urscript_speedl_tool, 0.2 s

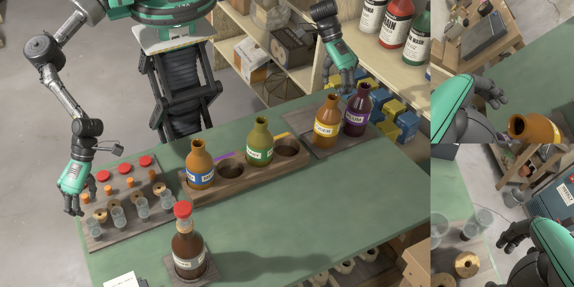R -390 960 720, -1 100 0, -41 0 -91, 48, tips 15 15 124, 24 79 125, 6 78 125, -10 40 66, -22 39 60. L 330 802 1016, -1 100 -1, -55 0 84, 52, tips 15 -13 125, 24 -80 126, 6 -80 126, -10 -40 66, -21 -39 59. Base. Camera 1043, -2 71 70, 100 3 0

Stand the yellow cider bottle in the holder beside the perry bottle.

speedl(in_tool([0.000, 0.000, 0.000, 0.00, 0.00, 0.00]), a=5) # right
rq_move(126) # right
set_thumb([0.000, 0.000, 0.000]) # right
set_index([0.000, 0.000, 0.000]) # right
set_middle([0.000, 0.000, 0.000]) # right
set_ring([0.000, 0.000, 0.000]) # right
set_little([0.000, 0.000, 0.000]) # right
speedl(in_tool([-0.009, 0.000, 0.079, 0.00, 0.00, 0.00]), a=5) # left
rq_move(117) # left
set_thumb([0.000, 0.000, 0.000]) # left
set_index([0.000, 0.000, 0.000]) # left
set_middle([0.000, 0.000, 0.000]) # left
set_ring([0.000, 0.000, 0.000]) # left
set_little([0.000, 0.000, 0.000]) # left
set_base([0.000, 0.000, 0.00])
